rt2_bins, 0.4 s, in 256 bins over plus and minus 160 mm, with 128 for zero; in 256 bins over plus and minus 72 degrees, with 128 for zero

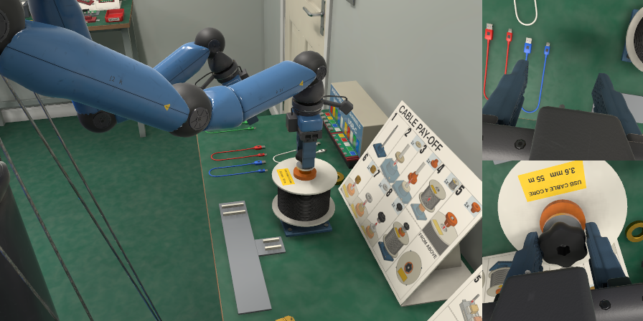R 594 95 998, 0 0 -100, 2 100 0, 47. L 494 307 1019, 42 0 -91, 0 -100 0, 70. Base. Camera 325 -858 1630, 10 83 -54, 99 -14 -4

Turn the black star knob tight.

0 128 127 128 128 128 59 139 128 128 128 128 128 128 66 128 128 128
